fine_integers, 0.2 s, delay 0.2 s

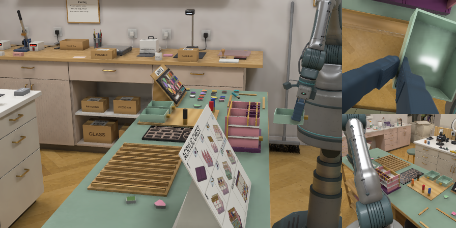R 157 492 963, 19 1 -98, 2 -100 -1, 2. Base. Camera 72 2249 1522, 31 -90 -30, -95 -33 -1
15742,49203,96349,-31168,-285,-2937,189,0,0,0

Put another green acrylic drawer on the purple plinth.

19502,49825,90475,-31034,-2115,-3200,0,-8,-8,0
